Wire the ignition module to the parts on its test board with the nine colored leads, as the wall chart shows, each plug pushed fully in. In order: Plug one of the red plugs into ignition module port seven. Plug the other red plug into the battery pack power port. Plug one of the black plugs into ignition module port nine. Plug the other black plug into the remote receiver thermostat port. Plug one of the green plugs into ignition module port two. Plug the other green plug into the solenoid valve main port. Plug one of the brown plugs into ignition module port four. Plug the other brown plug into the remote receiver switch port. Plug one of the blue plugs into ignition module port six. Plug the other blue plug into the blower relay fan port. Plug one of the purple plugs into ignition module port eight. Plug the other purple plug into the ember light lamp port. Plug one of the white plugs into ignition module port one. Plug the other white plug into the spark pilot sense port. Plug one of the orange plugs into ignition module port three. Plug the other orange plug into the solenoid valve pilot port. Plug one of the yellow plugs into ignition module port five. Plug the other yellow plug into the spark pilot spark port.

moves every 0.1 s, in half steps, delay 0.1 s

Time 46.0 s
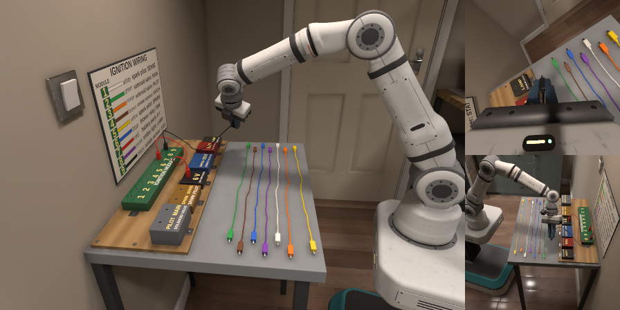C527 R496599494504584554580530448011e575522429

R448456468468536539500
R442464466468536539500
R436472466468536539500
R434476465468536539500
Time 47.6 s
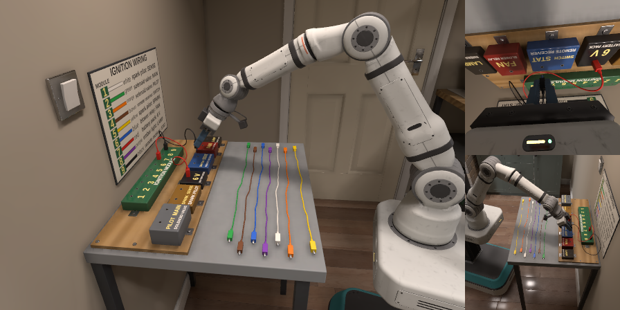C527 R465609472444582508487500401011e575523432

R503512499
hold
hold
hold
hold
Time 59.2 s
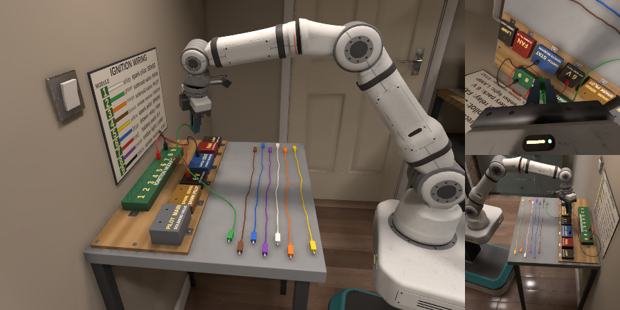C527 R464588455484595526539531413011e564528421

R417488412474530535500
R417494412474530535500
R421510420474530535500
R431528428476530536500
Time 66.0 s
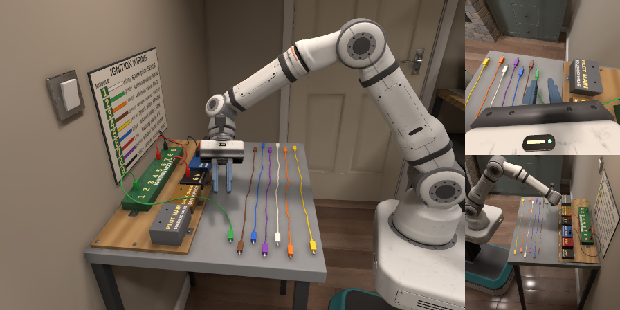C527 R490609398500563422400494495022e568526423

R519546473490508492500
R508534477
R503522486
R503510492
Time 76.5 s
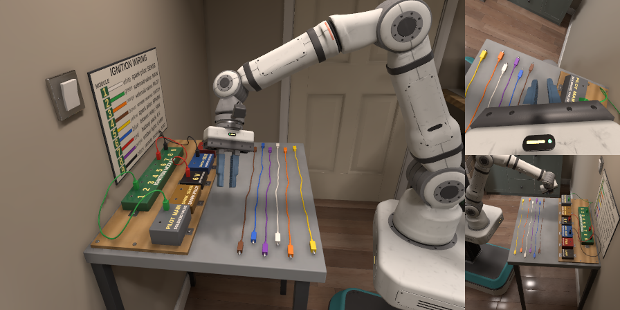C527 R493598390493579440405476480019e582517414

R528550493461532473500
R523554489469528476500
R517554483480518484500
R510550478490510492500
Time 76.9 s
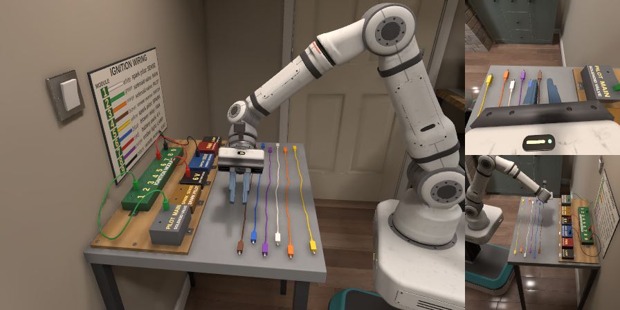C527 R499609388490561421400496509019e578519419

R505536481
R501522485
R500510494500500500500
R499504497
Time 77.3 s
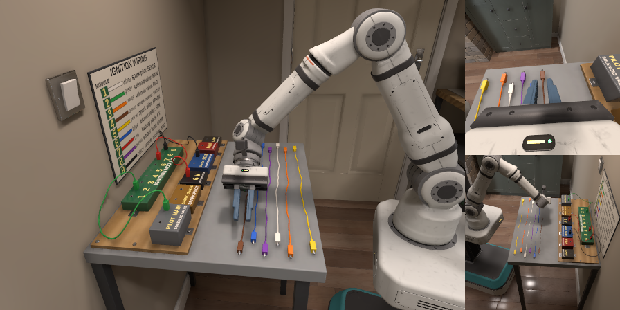C527 R500617384489558419401500513019e574521419

R500500500
hold
hold
R499502491
R498506482
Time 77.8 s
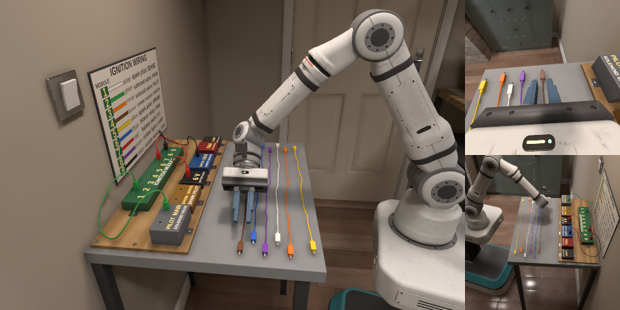C527 R500618384489557419401500514019e573521419

R497512469
R495516462500502500500
R495520462
R498524470
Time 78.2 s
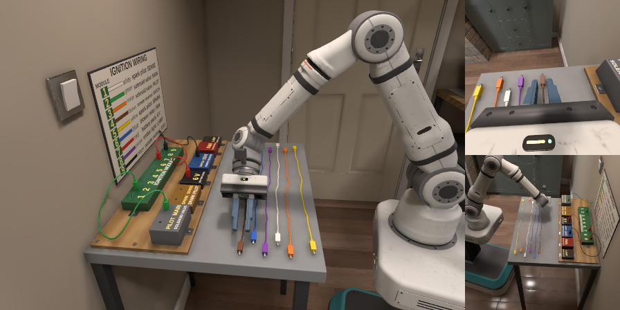C527 R499620378488558419401500514019e572522416

R498524482
R499522491
R500516496
R501512498
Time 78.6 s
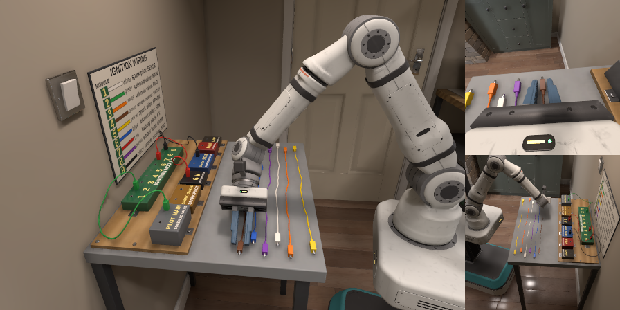C527 R499625373488558419401500514019e569524414

hold
hold
R500504500500500500482
hold
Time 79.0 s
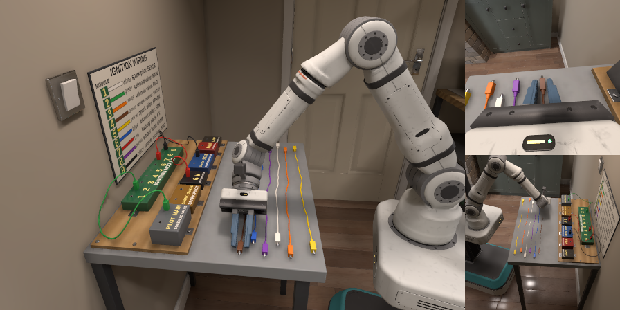C527 R499626373488557419401500515018e568525414

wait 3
R497504501
hold
hold
R497488503504500501500
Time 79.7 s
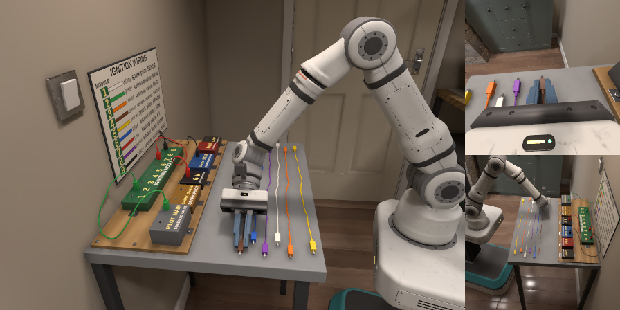C527 R499626373488557418401500514011e568525415

R498470506507496505500
R500440511514488509500
R500418517520482514500
R493406525528476521500
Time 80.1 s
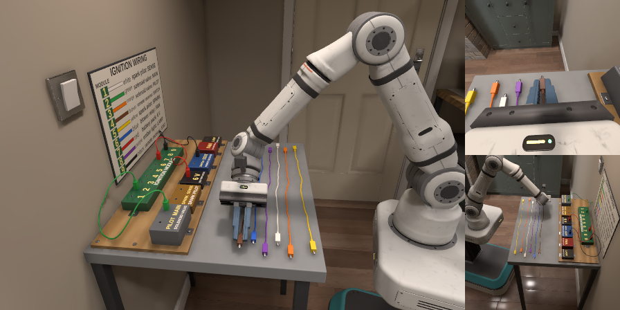C527 R499620374489561421401496510011e573521414

R483408534533470525500
R466418547535468526500
R451432559537466526500
R438450571538466529500
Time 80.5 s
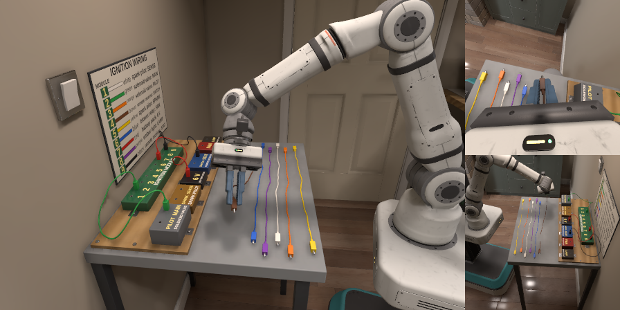C527 R494600382492576436403479486011e582516412

R427466576538466529500
R422478580538466529500
R416482582538466529500
R416484582540466530500
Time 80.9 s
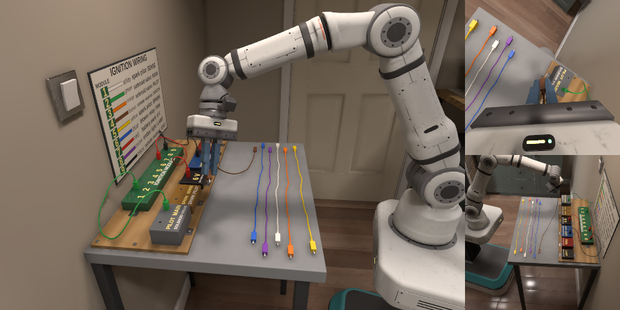C527 R479592398488590458417468454011e576519414

R416486582539466532500
R416486582539466532500
R416486584539464532500
R416488584540464530500
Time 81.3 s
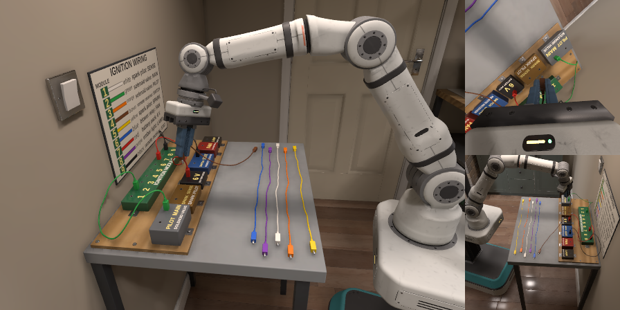C527 R461588416475595481441470426011e567525416

R418494583540466530500
R424512574538466531500
R434534563536468530500
R452560544531472524500
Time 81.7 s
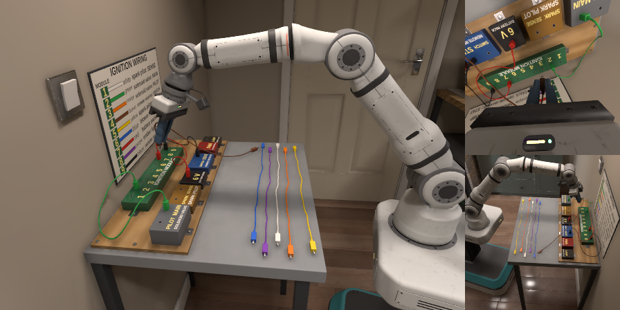C527 R443587434457590499469485406011e560531419

R469578525525478520500
R479580509515488512500
R483570505507496505500
R480554501
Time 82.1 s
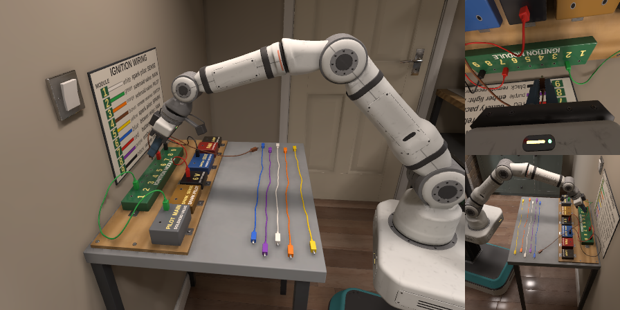C527 R435601441444583508485499401011e557534421

R476536502
R478522502
R485512501
R491504501
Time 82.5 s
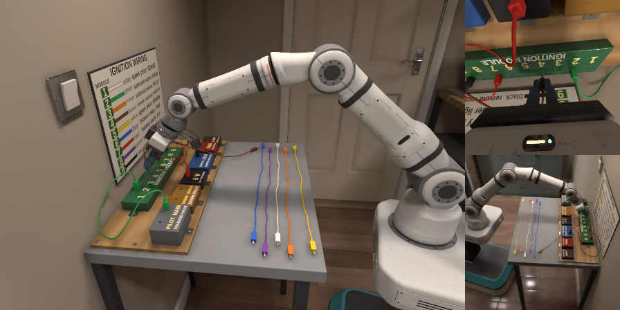C527 R430610441444582508486500401011e552539421

hold
hold
hold
hold
hold
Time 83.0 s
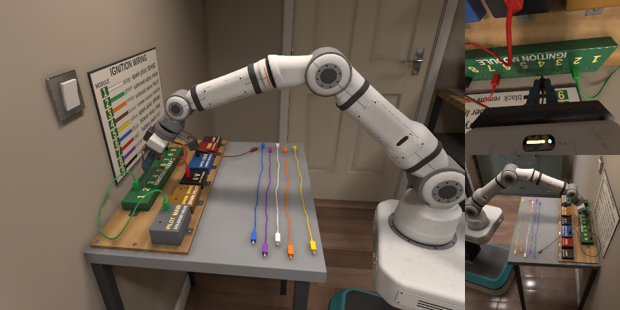C527 R429611442444582508486500401011e551540422

R501506498
R501512498
R501512498
R502510501
R502508501
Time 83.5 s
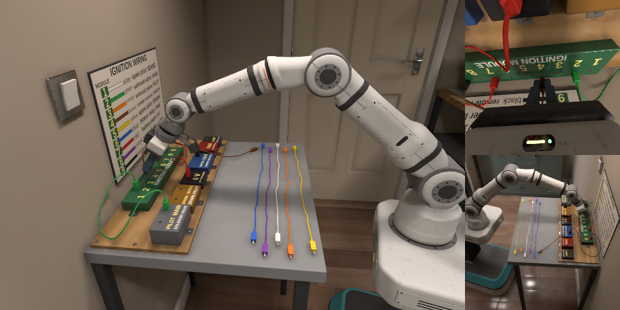C527 R429613441444582508486500401011e550541421

R500510500
R500516500499500497500
R500526500498500493500
R500534500
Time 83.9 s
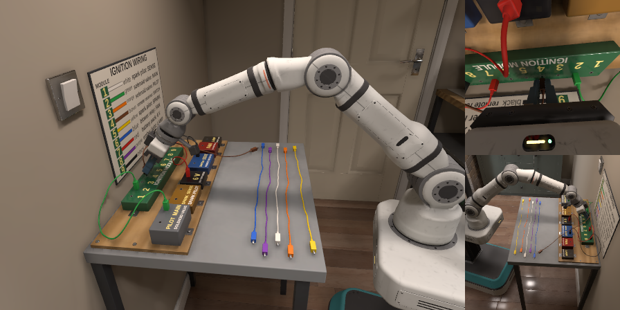C527 R429614441443582508486500401011e550541422

R500544500498500493500
R500552500497500490500
R500558500499500487500
R500554500
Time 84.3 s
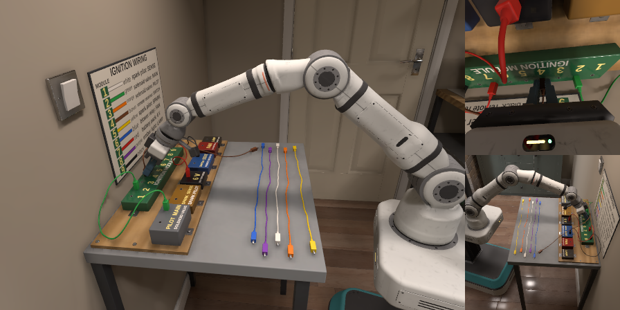C527 R429616441444582508486500401011e549542422

R500550500
R500526500498500493500
R502502501500500500500
R503496499
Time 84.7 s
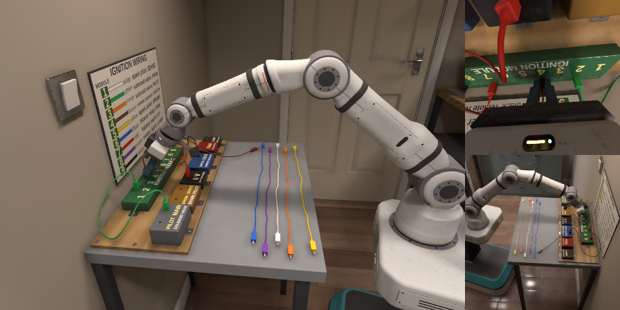C527 R429616441444582508486500401011e549542422

hold
hold
R502496501500498500511
hold
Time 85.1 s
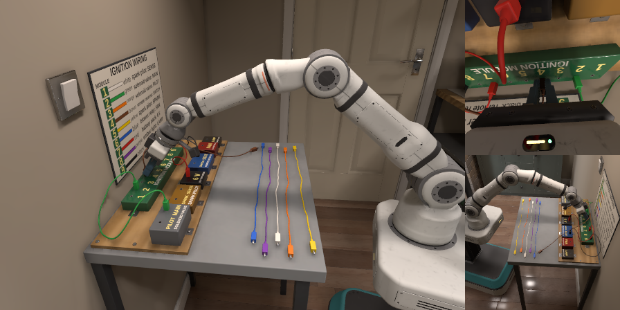C527 R429616441444582508486500401011e550541422

hold
hold
hold
R501500498
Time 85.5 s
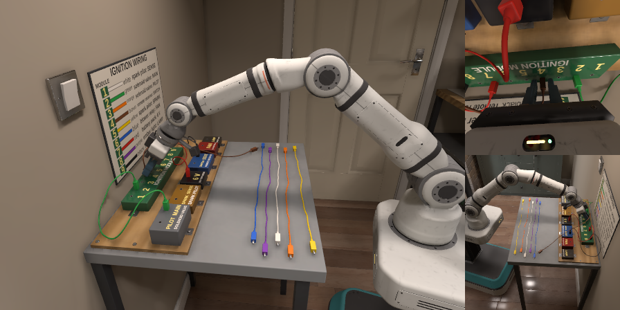C527 R429615441444582508487500401022e550541422

hold
hold
hold
R509486499
R520468497501500496500
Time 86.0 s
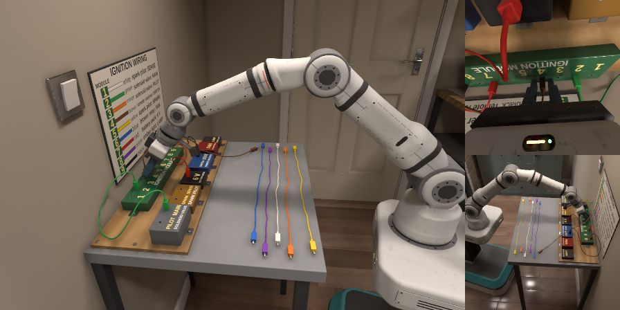C527 R429615441444582508487500401022e550541422

R537444497502496488500
R553426496505492476500
R566416501507488464500
R576418509511484453500
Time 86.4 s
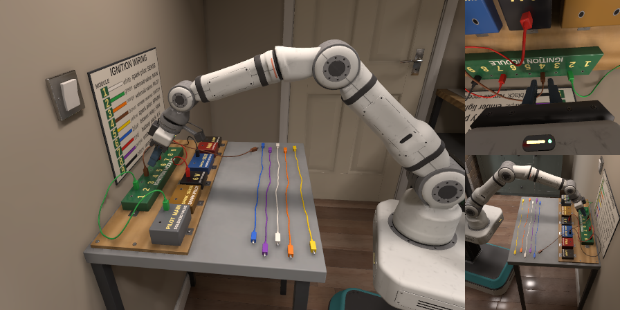C527 R437604441451587508490503401022e555536421

R583434529511480447500
R590450546512480445500
R594476564513480441500
R596498576514480439500
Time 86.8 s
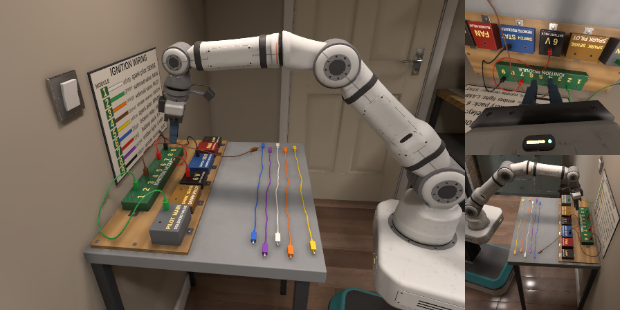C527 R454589446484598511506512401022e554536422

R592520585514480439500
R588530586513478441500
R585542582511478440500
R581550581514480439500
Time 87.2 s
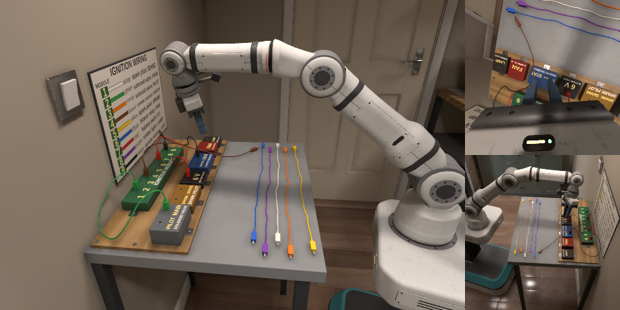C527 R474592463525594522528515405022e549543428

R578556578514480439500
R573560574513480443500
R568562565512482451500
R560562556511486459500
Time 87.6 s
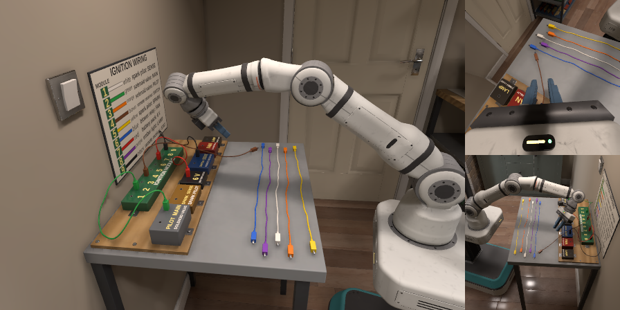C527 R491603480557573536547507412022e545550432

R548554543506490472500
R538546531503494486500
R525532520
R514520509
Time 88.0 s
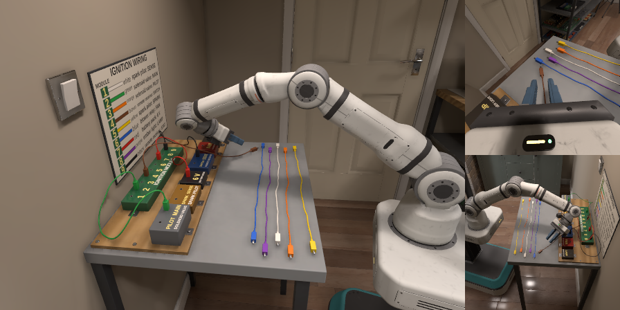C527 R502615490568558544554500416022e545552436

R505510504
R504504501
hold
hold
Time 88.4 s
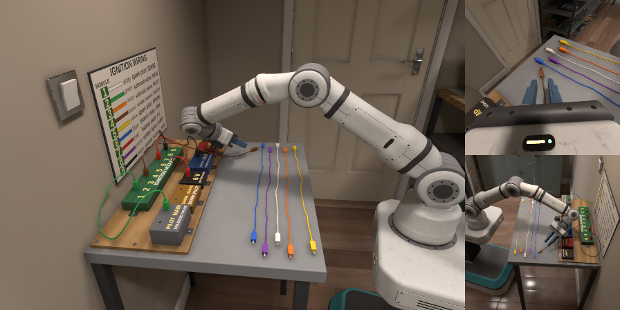C527 R504618491568557545555500416022e545552436

hold
R507502505
R517506513500498500500
R530512522500494500500
R537516526500492500500
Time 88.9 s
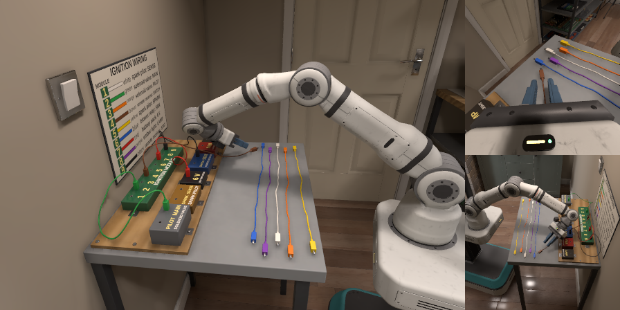C527 R505619492568558545555500417022e546551437

R537518526500492500500
R528522523500494500500
R519526513
R510526508
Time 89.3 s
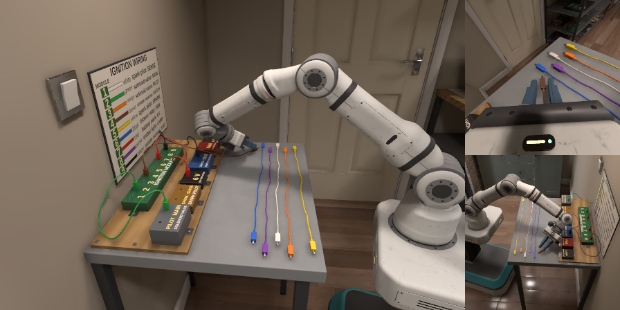C527 R513623498566557549560500420022e550546439

R503518503
R502512501
hold
R500508500498498499500
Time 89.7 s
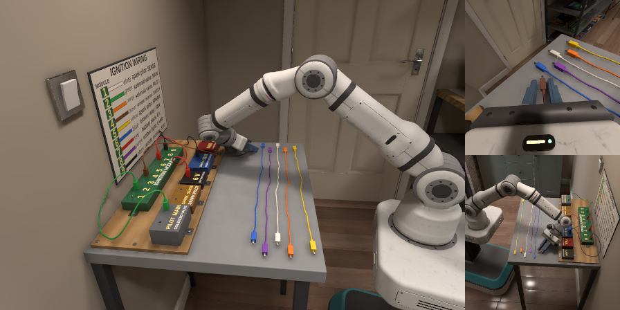C527 R514626499566557549560501420022e550547440

R500508500498498499478
hold
hold
hold
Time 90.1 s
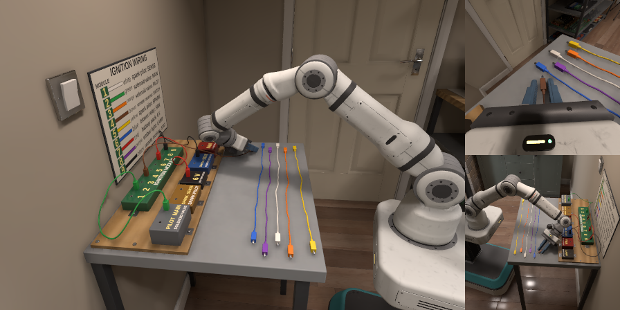C527 R514626499565557550560501420018e550547439

hold
hold
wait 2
R500490496497502503500
R498470493495504509500
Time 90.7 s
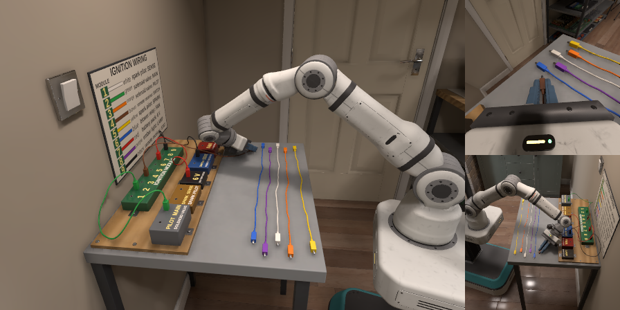C527 R514626499565557550561501420011e550547439

R493436491494510521500
R485410488492514533500
R473400480488518545500
R459402472485520552500
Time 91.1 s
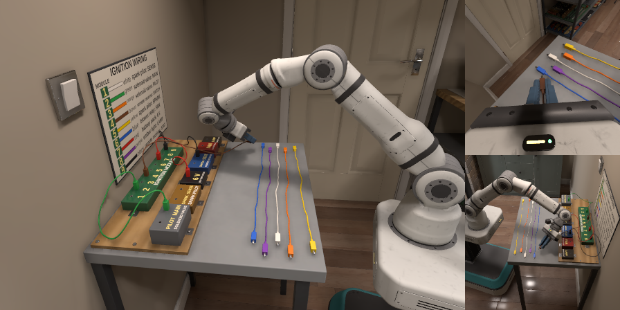C527 R512614497559568543555506416011e556539438

R442414461486522556500
R427428450485524558500
R413446440485524558500
R406460438484524560500
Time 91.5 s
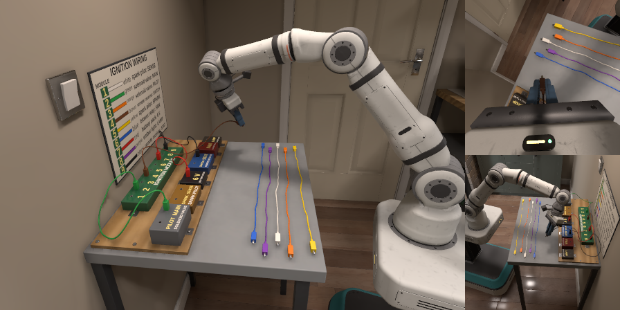C527 R500595489531591527535515408011e566530435

R400468435484522560500
R399472433484522560500
R399480433484524560500
R405492435484524560500
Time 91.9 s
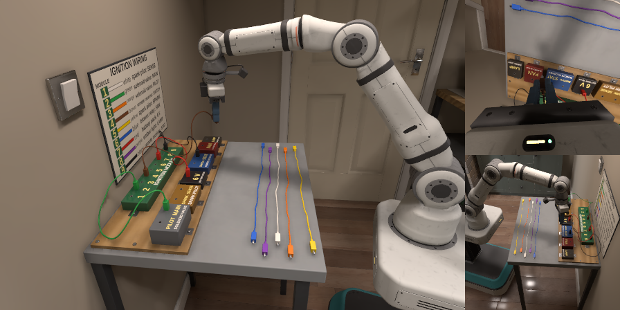C527 R479587475491599514512515402011e569526432

R421520441486522556500
R443550451488520551500
R475578469490514539500
R501592485493508525500
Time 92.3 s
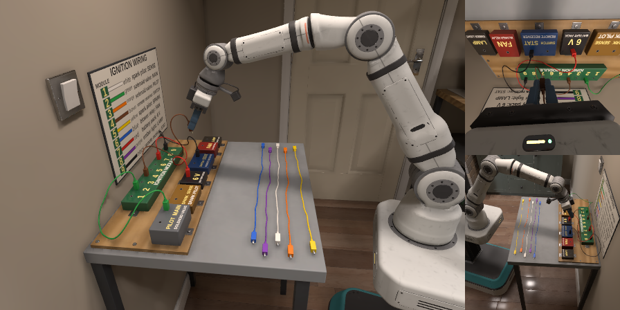C527 R461591462453588508490504401011e574522427

R513586494498504512500
R512568496
R510546497
R507528498
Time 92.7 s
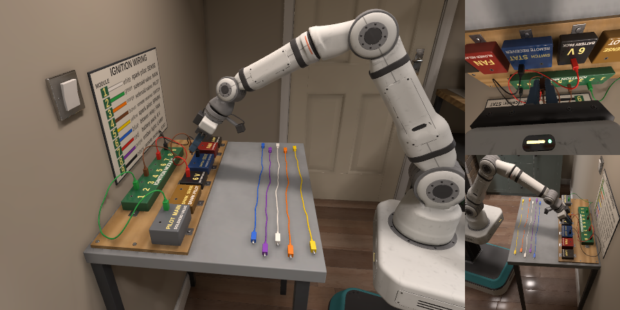C527 R462608460443582508486500401011e575522427

R504512500
R502504501
R502502501
hold
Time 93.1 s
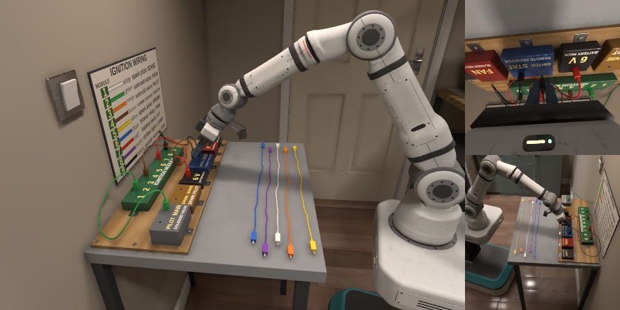C527 R463611460444582508486500401011e574522427

hold
hold
R500506500
R500510500
R500512500
